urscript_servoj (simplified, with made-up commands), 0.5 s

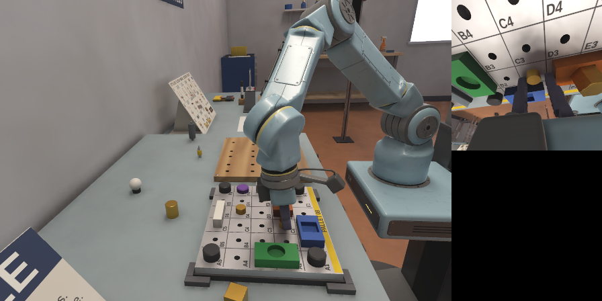R joints -19 45 38 91 -42 69 44, 439 380 28, -14 0 -99, 0 -100 0, 27. Torso joints 465. Base. Camera 489 820 359, 13 -92 -38, -99 -12 -5
servoj([-0.3399, 0.7778, 0.6633, 1.5946, -0.7314, 1.2078, 0.7669])
rq_move(158)
set_torso([0.465])
set_base([0.000, 0.000, 0.0000])

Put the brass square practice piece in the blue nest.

servoj([-0.3893, 0.7917, 0.6940, 1.4259, -0.8088, 1.3789, 0.4729])
rq_move(126)
set_base([0.000, 0.000, 0.0001])
